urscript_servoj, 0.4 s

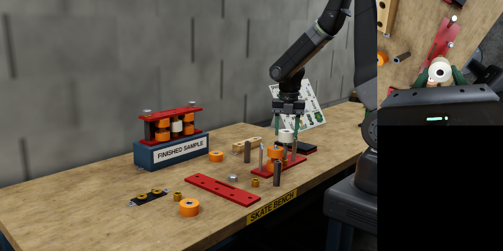R joints -2 24 111 0 45 60, 415 -50 139, 0 0 -100, -84 -54 -1, 55. Torso joints 510. Base. Camera -263 1031 504, 72 -64 -26, -67 -74 -1
servoj([-0.0417, 0.4251, 1.9324, 0.0044, 0.7792, 1.0402])
rq_move(127)
set_torso([0.510])
set_base([0.000, 0.000, 0.0000])

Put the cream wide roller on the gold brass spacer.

servoj([-0.0385, 0.5383, 1.9662, 0.0040, 0.6326, 1.0368])
rq_move(150)
set_base([0.000, 0.000, 0.0002])
